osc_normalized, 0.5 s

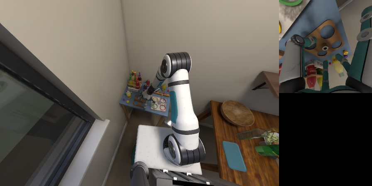R 519 208 72, 5 37 -93, 14 92 37, 72, tips 0 -51 147, 112 -37 129, 24 33 147, -24 33 147, -113 -37 129. Base. Camera 14 196 945, 55 6 -83, 10 -99 0

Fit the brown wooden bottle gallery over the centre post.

[0.033, 0.018, -0.052, 0.011, -0.007, -0.003, 0.27, 0.000, 0.049, 0.000, 0.000, 0.000, 0.000, 0.003, -0.006, 0.000, -0.003, 0.001, 0.000, 0.000, 0.000, 0.000, 0.000, 0.000, 0.000]
